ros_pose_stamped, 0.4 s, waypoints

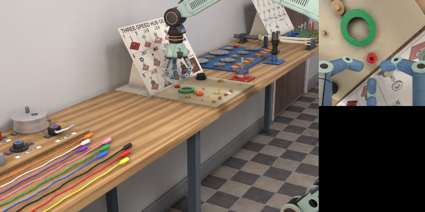R 600 203 51, 0 0 -100, 92 38 0, 34, tips 0 -25 133, 22 13 133, -22 12 133. Base. Camera -612 1503 551, 67 -66 -33, -71 -70 -4
pose: {position: {x: 0.6002, y: 0.2031, z: 0.0512}, orientation: {x: 0.556, y: 0.831, z: 0.001, w: 0.002}}
gripper: {position: 0.0338}
thumb: {thumb_x: 0.0000, thumb_y: -0.0248, thumb_z: 0.1325}
index: {index_x: 0.0217, index_y: 0.0126, index_z: 0.1328}
middle: {middle_x: -0.0216, middle_y: 0.0121, middle_z: 0.1329}
base: {forward: 0.0000, left: 0.0000, turn_left: 0.000}

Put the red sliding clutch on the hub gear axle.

pose: {position: {x: 0.5977, y: 0.2045, z: 0.0188}, orientation: {x: 0.556, y: 0.831, z: 0.001, w: 0.002}}
gripper: {position: 0.0340}
thumb: {thumb_x: 0.0000, thumb_y: -0.0247, thumb_z: 0.1325}
index: {index_x: 0.0219, index_y: 0.0129, index_z: 0.1330}
middle: {middle_x: -0.0219, middle_y: 0.0121, middle_z: 0.1330}
